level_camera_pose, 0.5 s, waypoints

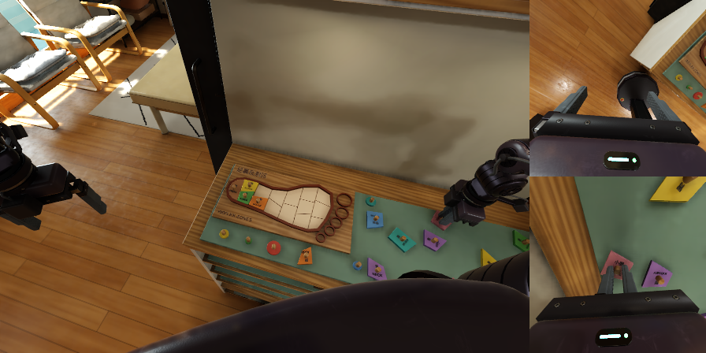R 532 647 310, 0 100 0, -33 0 -94, 14. L -386 423 209, 0 100 0, 96 0 29, 110. Base. Camera 679, 0 81 58, 100 0 0
R633662327500600500467500406014 L404606302500600500596500529110 B500500500

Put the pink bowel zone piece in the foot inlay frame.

R633658328500600500467500406000
